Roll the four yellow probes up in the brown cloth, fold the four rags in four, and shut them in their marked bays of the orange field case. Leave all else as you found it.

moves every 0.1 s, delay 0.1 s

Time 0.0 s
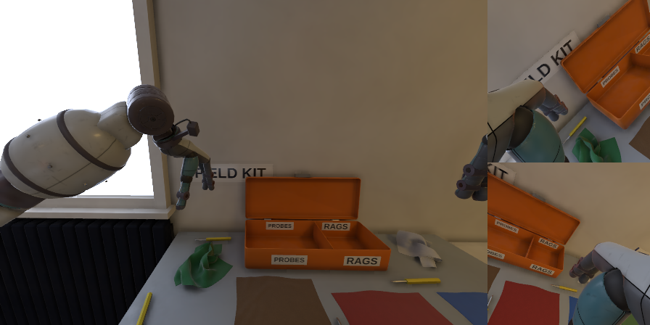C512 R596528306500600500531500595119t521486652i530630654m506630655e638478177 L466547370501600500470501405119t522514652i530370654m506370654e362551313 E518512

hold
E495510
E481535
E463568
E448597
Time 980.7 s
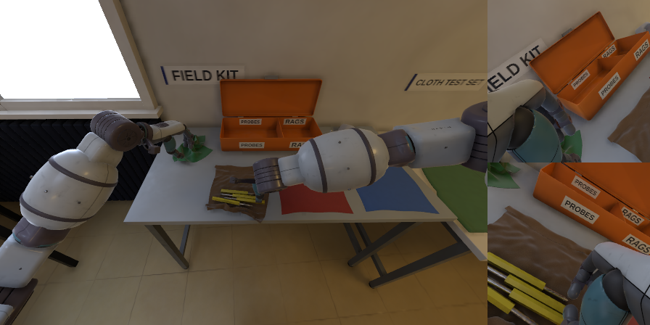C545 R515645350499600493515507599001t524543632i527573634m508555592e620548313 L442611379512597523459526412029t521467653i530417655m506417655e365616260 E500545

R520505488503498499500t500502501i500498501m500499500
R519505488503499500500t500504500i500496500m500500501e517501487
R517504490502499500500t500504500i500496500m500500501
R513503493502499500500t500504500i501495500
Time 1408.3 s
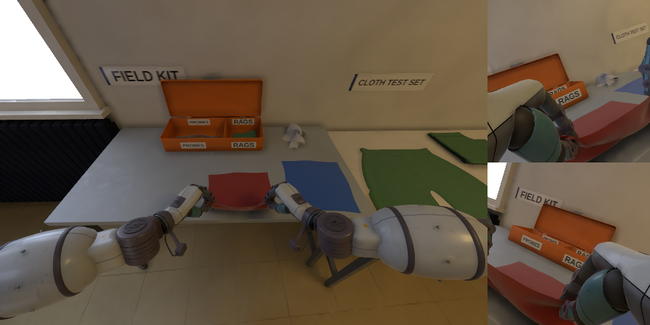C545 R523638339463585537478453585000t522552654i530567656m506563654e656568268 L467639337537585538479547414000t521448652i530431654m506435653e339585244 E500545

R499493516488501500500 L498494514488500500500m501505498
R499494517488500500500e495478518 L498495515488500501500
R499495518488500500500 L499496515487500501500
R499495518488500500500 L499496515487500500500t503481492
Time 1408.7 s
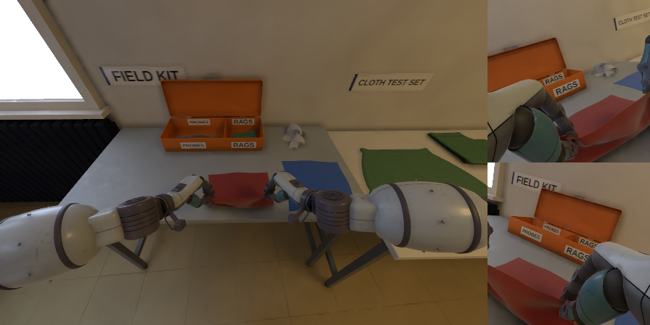C545 R523636345463590523478468592000t522552653i530567656m506563654e654561274 L466637342536590524479532408000t521448652i530431654m506435653e339580252 E500545

R499496518488500499500 L499495515488500500500
R499495517488500499500 L499495515488500500500
R499495518488500500500 L499496515488500500500
R499497518488500500500 L498497515488500500500
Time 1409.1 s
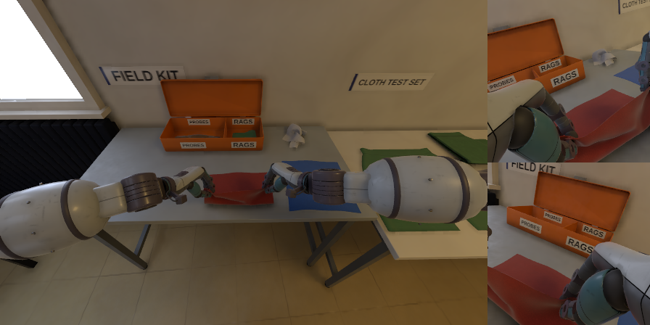C545 R522634351463593507478484596000t522553653i530568656m506563655e651552282 L466635347536593508480516403000t521448652i530431654m506435653e341576260 E500545

R499498518488500500500e486474522 L499499515488500500500t502484494i499514495m500504498e506491520
R499499518488500499500 L499499516488500500500t502482493m500505498
R499500518488500499500 L498501516488500500500t503481492i499515494
R499502518488500499500 L498502515488500500500
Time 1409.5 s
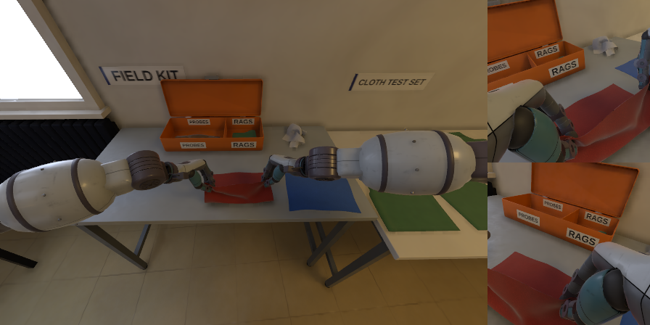C545 R522633358463593491478500598000t522553653i530568656m506563655e646542290 L465634353537593492480499402000t521448652i530431655m506436653e343573268 E500545

R499502518488500500500 L499502515489500500500t502483494i499514495m500504498
R499502519488500500500 L499502515489500500500t502485494i499512495m500503498
R499503518489501500500 L499503515488500500500t501492497i499508497m500501499
R499503518489501499500 L498503516488500501500t501493498m500501500
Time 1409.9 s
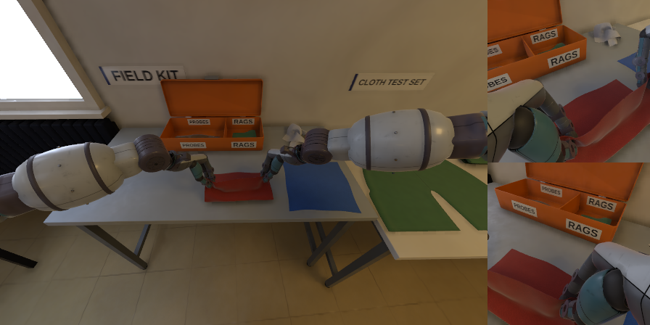C545 R521634364463590475478517596000t522553653i530568656m506563655e638534298 L465635358537590477479483404000t521448652i530431655m506436653e347573275 E500545

R499503518488500499500e480494518 L499503516488500501500
R500504518488500500500 L499504515489500500500
R499506517488500500500 L499506514489500500500
R499509515488500499500 L499507514488500500500
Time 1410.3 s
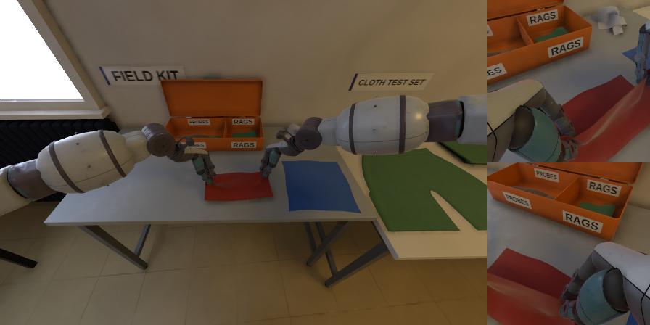C545 R521636371463584459478535591000t522553653i530568656m506563655e630534306 L464637365537584460479466408000t521449652i530431655m506436654e354574284 E500545

R499508516489500499500 L499507514488500500500
R500510516489501500500 L499509514489500500500
R500511515488501500500 L499510513489500500500e517502519
R499512515488500500500 L499511513488500501500
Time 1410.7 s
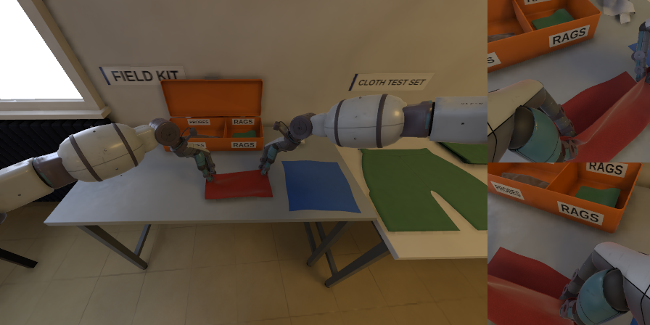C545 R520639377464576446478550584000t522553653i530568656m506563655e623541312 L464640369537576447479451416000t521449652i530431655m506436654e361576292 E500545

R499512516489500500500e477515516 L499511514489500501500t502491497
R499513515490500499500 L500512513490500500500t501492497
R499511513492500499500 L499511512492500500500
R499508509494500500500 L499508509494500500500
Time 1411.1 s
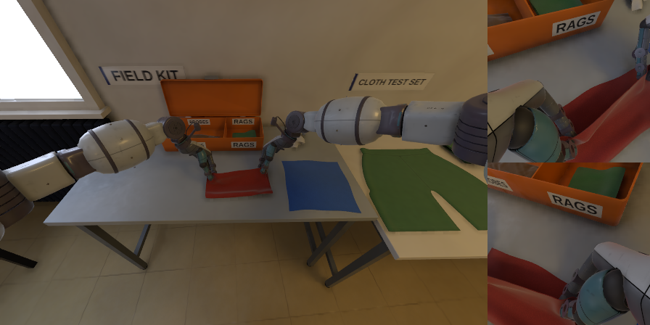C545 R520643382464567435478561576000t522553653i530568656m506563655e616545316 L464643373537568436479439423000t521449652i530431655m506436654e367577297 E500545

R500506506496500500500 L500506506496500500500
R500503503
L500501501
L499500500
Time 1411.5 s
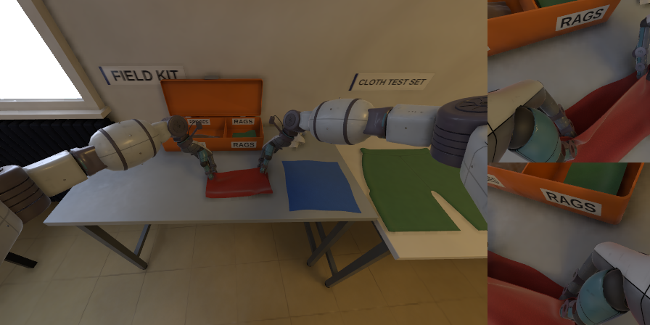C545 R519645384464563431478566572000t522554653i530568656m506563655e611549319 L464646376537563432479434428000t521449652i530431655m506436654e371579300 E500545

hold
hold
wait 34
R500500499
R500501498
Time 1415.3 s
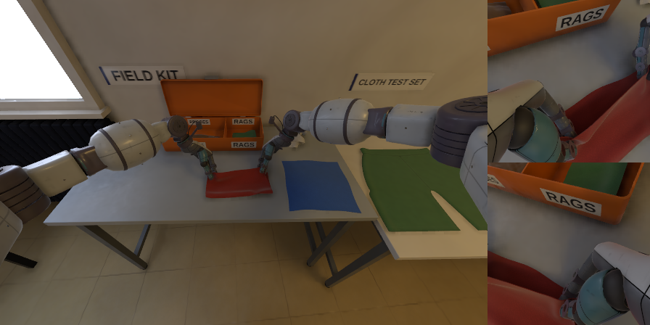C545 R519645384464563431478566572000t522554653i530568656m506563655e611549319 L464646376537563432479434427000t521449652i530431655m506436654e371579300 E500545

R501501497 L500501501
hold
R500500498
R500500498 L499500500
